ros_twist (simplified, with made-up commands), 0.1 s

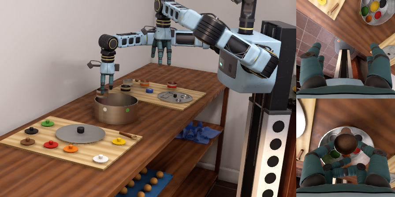R 607 -201 914, -1 0 -100, -15 -99 0, 48, tips 19 -31 130, 19 32 132, -19 -19 84, -19 6 118. L 411 -20 1107, 0 0 -100, 0 -100 0, 112, tips 19 66 131, 19 -66 131, -19 -66 131, -19 66 131. Base. Camera 899 1820 1536, -22 -93 -30, -97 21 6

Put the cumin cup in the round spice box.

right_twist: {linear: {x: -0.001, y: -0.004, z: -0.057}, angular: {x: 0.00, y: 0.00, z: 0.00}}
right_gripper: {position: 0.033}
right_thumb: {thumb_x: 0.000, thumb_y: 0.000, thumb_z: 0.000}
right_index: {index_x: 0.000, index_y: 0.000, index_z: 0.000}
right_middle: {middle_x: 0.000, middle_y: 0.000, middle_z: 0.000}
right_ring: {ring_x: 0.000, ring_y: 0.000, ring_z: 0.000}
left_twist: {linear: {x: 0.000, y: 0.000, z: 0.000}, angular: {x: 0.00, y: 0.00, z: 0.00}}
left_gripper: {position: 0.112}
left_thumb: {thumb_x: 0.000, thumb_y: 0.000, thumb_z: 0.000}
left_index: {index_x: 0.000, index_y: 0.000, index_z: 0.000}
left_middle: {middle_x: 0.000, middle_y: 0.000, middle_z: 0.000}
left_ring: {ring_x: 0.000, ring_y: 0.000, ring_z: 0.000}
cmd_vel: {linear: {x: 0.000, y: 0.000}, angular: {z: 0.00}}
